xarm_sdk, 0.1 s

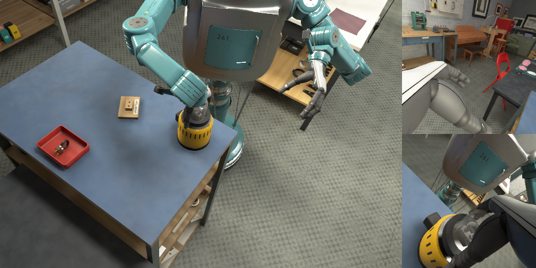R 502 -132 133, 2 -1 -100, -89 46 -2, 96, tips 15 -12 123, 21 106 124, 4 107 126. L 500 152 216, 38 -67 -64, -87 -50 0, 90, tips 15 6 124, 21 -99 126, 4 -99 126. Base. Camera 1117 -178 851, -60 7 -80, -2 99 10
right.set_servo_cartesian([502.3, -131.8, 133.5, -178.8, -0.2, -117.2])
right.set_gripper_position(850)
right.move_thumb(15.1, -12.4, 122.8)
right.move_index(21.3, 105.6, 124.3)
right.move_middle(3.8, 106.7, 125.5)
left.set_servo_cartesian([499.7, 151.6, 215.7, 179.9, -50.2, -59.9])
left.set_gripper_position(799)
left.move_thumb(14.8, 5.9, 124.4)
left.move_index(20.8, -99.4, 125.6)
left.move_middle(4.5, -99.4, 125.5)
base.move(0.0, 0.0, 0.0)

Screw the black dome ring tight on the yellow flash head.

right.set_servo_cartesian([502.9, -131.0, 133.5, -178.8, -0.1, -117.2])
right.set_gripper_position(768)
right.move_thumb(15.1, -2.4, 124.8)
right.move_index(21.3, 97.6, 125.2)
right.move_middle(3.8, 97.7, 125.5)
left.set_servo_cartesian([499.7, 151.5, 215.7, 179.9, -50.2, -59.9])
left.set_gripper_position(795)
left.move_thumb(14.9, 5.2, 124.3)
left.move_index(20.7, -99.4, 125.6)
left.move_middle(4.5, -99.6, 125.5)
base.move(-0.1, -0.2, 0.0)
